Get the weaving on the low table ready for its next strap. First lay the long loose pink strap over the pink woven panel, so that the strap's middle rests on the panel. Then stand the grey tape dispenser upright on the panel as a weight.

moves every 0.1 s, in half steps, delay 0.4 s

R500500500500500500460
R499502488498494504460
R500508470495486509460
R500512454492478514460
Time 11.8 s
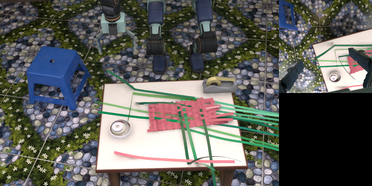C548 R460769558499600500600501498138e495651623

R498514444490474518460
R498514440488472518460
R499514438488470518460
R500514441490470519460
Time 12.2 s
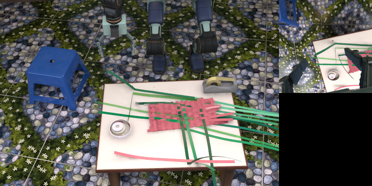C548 R459770552494600496599507507106e496653620

R500516441490470519460
R499514438487470520472
R499514438487470520500
R498512440490472519500
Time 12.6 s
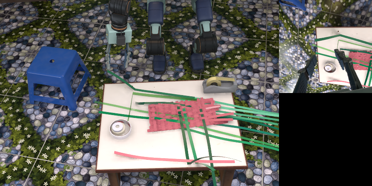C548 R459774539482597486593522528048e500655615

R499512438488472518500
R501514439488470518500
R498514440488470518500
R498514440490470519500
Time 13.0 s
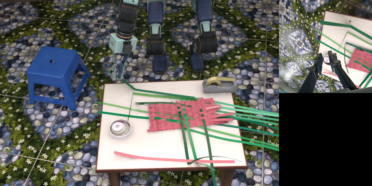C548 R459776527473593474582536544020e502658611

R498514440490470519500
R501514439487472520500
R501514439487472520500
R501514439488470518500
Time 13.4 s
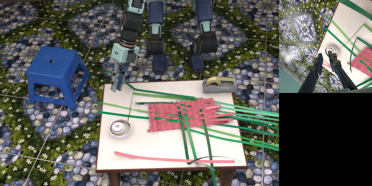C548 R459779513468586460565550557020e505664606

R497514439488470518500
R498514440488472518500
R501512439490470519500
R499512438490470519500
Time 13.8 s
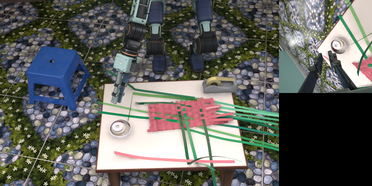C548 R459782500467577446542563565020e509671600

R499514438488470518500
R499514438487470520500
R498514440487472520500
R502512446489474517500
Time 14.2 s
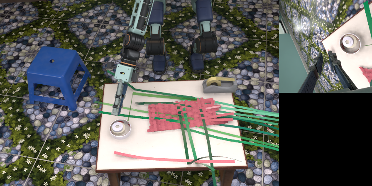C548 R459785486471568433518573566020e510681595

R498510458491480513500
R497504471493488508500
R498502487
hold
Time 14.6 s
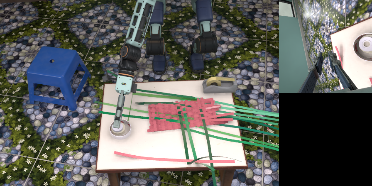C548 R460789473478558422492579561020e508695592

R498500499500500500500
hold
hold
hold
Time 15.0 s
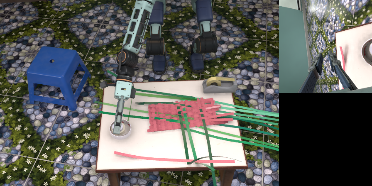C548 R459790468481555418484580557020e505704592

R500506500
R500518500e500518500
R500532500e500532500
R500544500e500544500
R500550500e501552498
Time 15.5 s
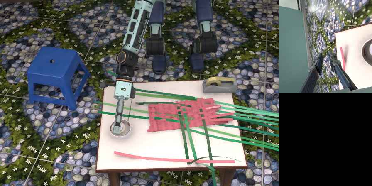C548 R459790468481555418484580557020e505704592

R500552500e501552498
R500548500e500548500
R500544500e500544500
R500542500e500542500
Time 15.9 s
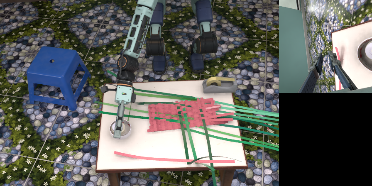C548 R459798468481555418484580558020e505711592

R500532500e500534500
R500520500e500522500
hold
R500500500
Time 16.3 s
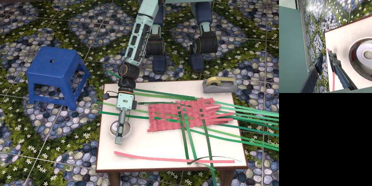C548 R459809468481555418483580557020e505722592

hold
hold
hold
R499506490497502501500
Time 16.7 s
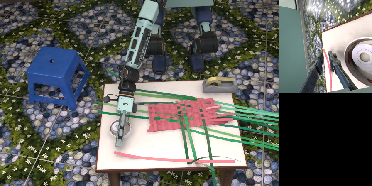C548 R459812468481554418484580557020e505727592

R496512478495504502500
R496516473495504502500
R496516473495504502500
R498516474495504502500
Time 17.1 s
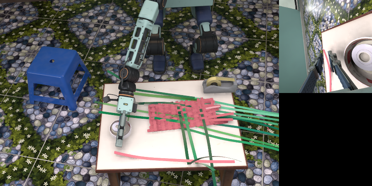C548 R459812468481554418484580557020e505727592

R497512476495504502500
R494506485495502502500
R494502494
hold
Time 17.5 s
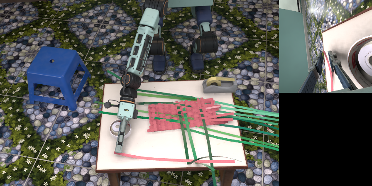C548 R459816461477551417484583554020e505740592

hold
hold
hold
R500500500500500500480
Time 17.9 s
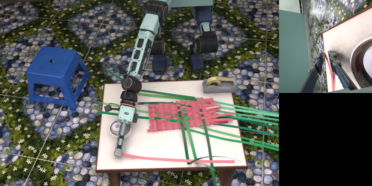C548 R458817460476548416484584552020e505746592

hold
hold
hold
hold
hold
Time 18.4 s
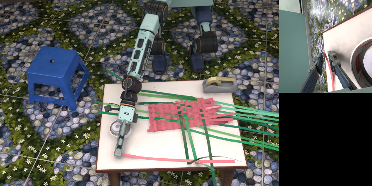C548 R458817460476548416484584552015e505746592

R502492501
R503476504
R501462507
R499450511
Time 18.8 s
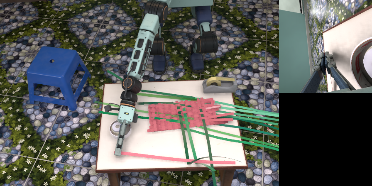C548 R458817460476548416484584552001e505746592

R500436516
R499424518
R501418519
R501424519
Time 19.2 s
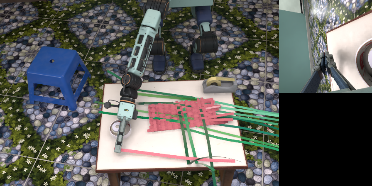C548 R458811461476548416484584552001e506739591

R501432514
R501454510
R502478505
hold
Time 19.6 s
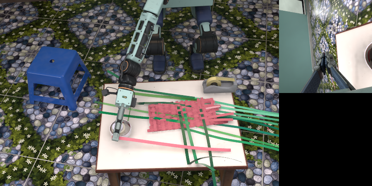C548 R458794465476548416484584552001e510719591

hold
hold
hold
hold
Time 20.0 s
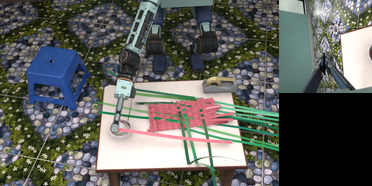C548 R458785466476548416484584552001e510709593

hold
hold
hold
hold
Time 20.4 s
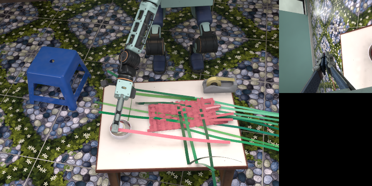C548 R458786466476548416484584552001e510709593

hold
hold
hold
hold
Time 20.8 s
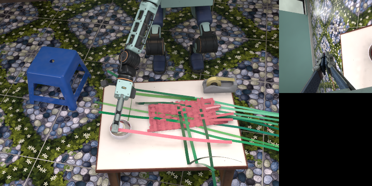C548 R458786466476548416484584552001e510709593

R509498525499510497500
R515496552499518497500
R521486570497526496500
R521488587497534494500
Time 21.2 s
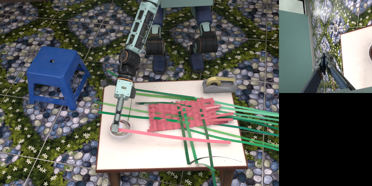C548 R458786466476548416484584552001e510709593

R527482597496538495500
R525484600496538495500
R526484598496538495500
R526486598496538495500
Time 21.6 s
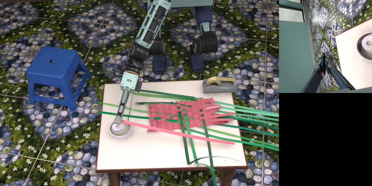C548 R462785479466548419495585553001e526701592

R531490599497538494500
R531498599497538494500
R532508597496538495500
R533516595496540498500
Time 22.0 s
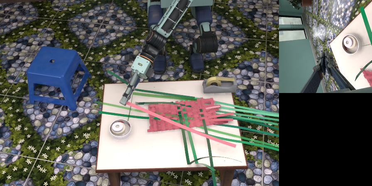C548 R468782500447547430513586549001e554695595

R532524592498538499500
R537532591498536499500
R537540591497536501500
R537548584499536502500
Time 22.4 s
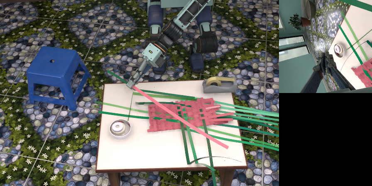C548 R475782522432548445529587540001e579698602

R537554584499536502500
R536554581499534502500
R530554571501530503500e534600550
R522554555504522502500e518582537
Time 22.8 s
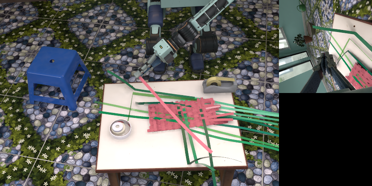C548 R483790541420548464539587530001e601717612

R517552536508510502500e506554522
R513548523514500503500
R506544515519494503500
R502540508517492502500
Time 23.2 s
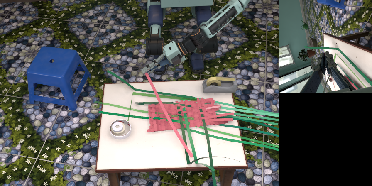C548 R491803559413546485543588520001e614745626

R501530503511494501500
hold
R500502500
hold
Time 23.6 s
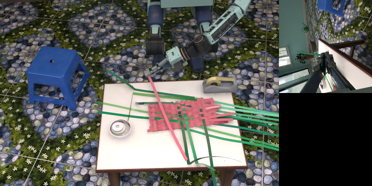C548 R493812562412546488540586530001e614750628

R499500502500500500521
hold
hold
hold
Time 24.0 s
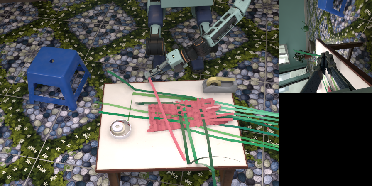C548 R493815562412546487539586533001e614752628

hold
hold
hold
hold
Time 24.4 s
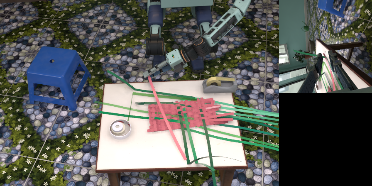C548 R493815562412545487539586533022e614752628

hold
R526486503
R550474504501498498500
R558468502506494494500
R552470496510490490540
R548470487512482486540e511416508
R544472483517478482540e501400498
R542472482518478480540e488382489
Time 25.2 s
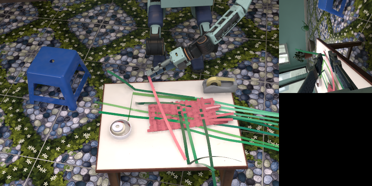C548 R498812563412546487540585534022e616749632

R541472479518478480540e475376484
R540472481518476480530e469382490
R542472482518476480500
R544474483518478480500
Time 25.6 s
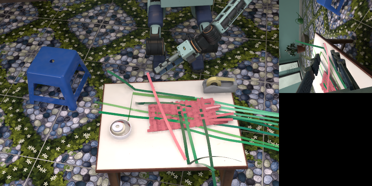C548 R510805560421559480544575549052e618723633

R546478482519478478500
R549482481519476478500
R550486484518476480500
R552488483516476479500
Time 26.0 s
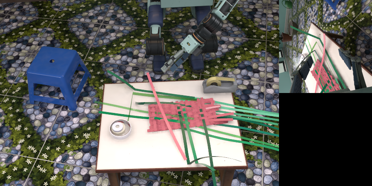C548 R519798556435572476544561566088e610699631

R554490484516478479500
R558494486519478478500
R559498487519478478500e451468485
R559502487516476479500
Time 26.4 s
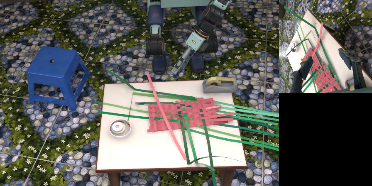C548 R530794552452585477538544581088e597681630

R564504487516476479500
R564504487519478478500
R566504488519476478500
R565506490517476477500
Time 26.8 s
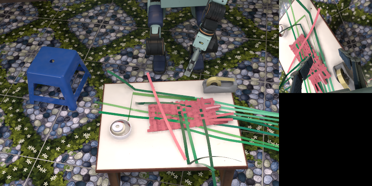C548 R541793549468593481531529591088e589675628

R563506489516478479500e476512469
R551504489514482483500e484516471
R540504494510486485500e486512476
R522502498505492491500
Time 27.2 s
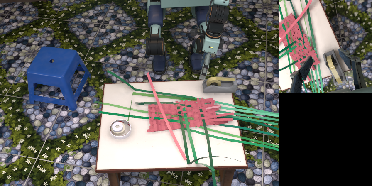C548 R555794546485598490516513598088e580673623

R507502499502498496500
hold
R498500499
R500504500
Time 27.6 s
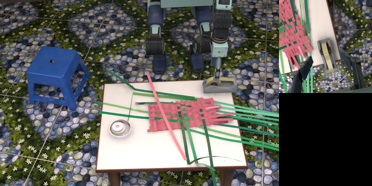C548 R567795544499600499503501600088e576675617

R514522499499502502500
R528544499
R525560500
R512566499
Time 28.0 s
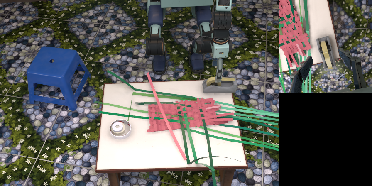C548 R568795544501600500502500600088e575676616

R504564500
R500558500
R498542499
R500524500e508518493
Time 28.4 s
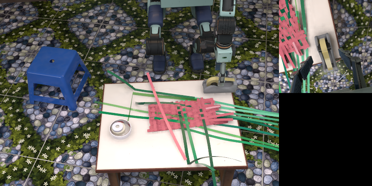C548 R572805544500600500502500600088e578682612

R500510500e507510499
Re502502501
hold
R500500500500500500460
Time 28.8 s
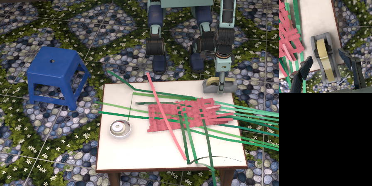C548 R573816544500600500502500600088e579687609

R500500500500500500460
R500500500500500500460
R502500501500500500465
hold
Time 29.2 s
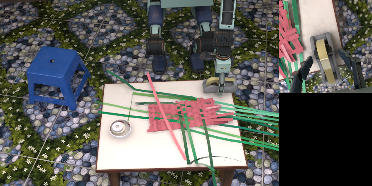C548 R573817544500600500502500600088e580688609

hold
R501498498
R501484498
R501468498
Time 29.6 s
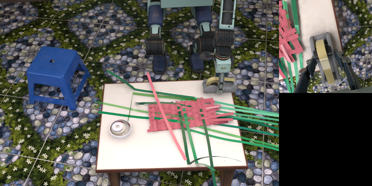C548 R573817544500600500502500600057e579688609

R501458498
R499458497
R500472500
hold
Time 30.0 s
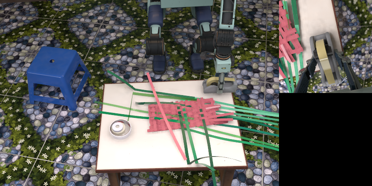C548 R573815544500600500503500600057e579686610

hold
hold
R476496480
R454496459
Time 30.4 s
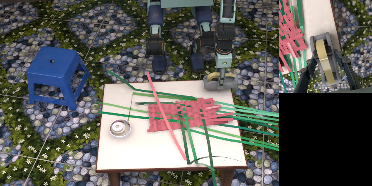C548 R573809544500600500502500600057e579683612

R437494443
R434494437
R430496432e461538458
R427496433e459542458
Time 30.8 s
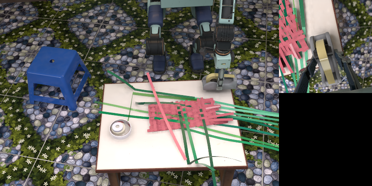C548 R569809541499600500502500600057e578684611

R429494434
R429494434
R432496436
R438498442
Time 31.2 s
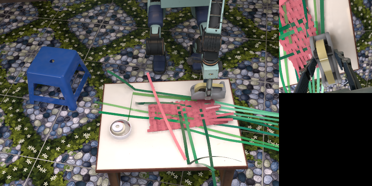C548 R554809527500600501502499600057e569691601

R459512462
R481526481
R494524490
R499516497498500499500
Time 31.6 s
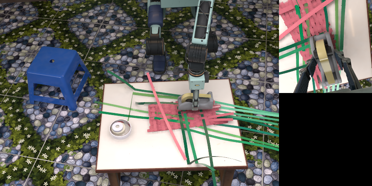C548 R537809512500600501503499600057e554705591

R500508500
R502506501
R502504501
hold
